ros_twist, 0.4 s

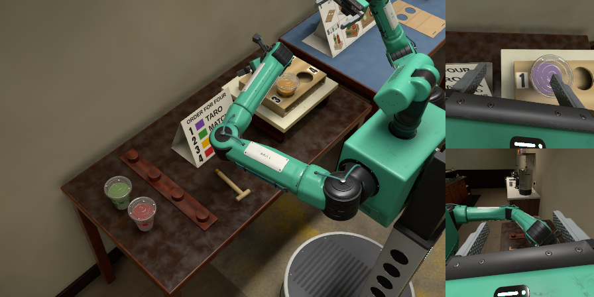R 464 -189 571, 12 99 -7, 98 -11 18, 110. L 689 -73 280, 67 -12 -73, -18 -98 0, 110. Base. Camera -230 1053 1526, 44 -46 -77, -72 -69 0

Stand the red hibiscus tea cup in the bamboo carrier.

right_twist: {linear: {x: 0.000, y: -0.001, z: 0.000}, angular: {x: 0.00, y: 0.00, z: 0.00}}
right_gripper: {position: 0.110}
left_twist: {linear: {x: -0.032, y: 0.237, z: -0.024}, angular: {x: 0.00, y: -0.01, z: 0.14}}
left_gripper: {position: 0.110}
cmd_vel: {linear: {x: 0.000, y: 0.000}, angular: {z: 0.000}}
